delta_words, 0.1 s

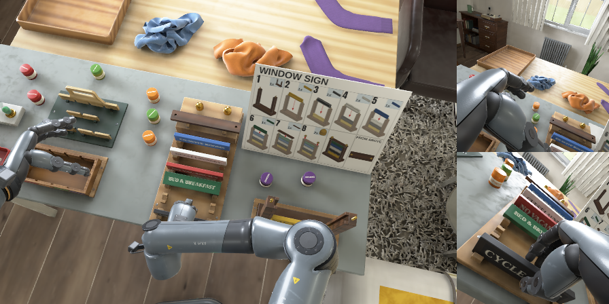R -133 993 179, 3 99 13, 24 -13 96, 24, tips 16 26 124, 25 67 125, 6 66 124, -13 40 66. L -312 636 258, 68 67 30, 42 -3 -91, 96, tips 17 13 122, 29 -106 123, 6 -107 125, -18 -107 121. Base. Camera 1858, 0 93 36, 100 0 0

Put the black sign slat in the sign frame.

R right 0 close 3t500504500i500497500m500498501r500500500 L right 0 B500500500
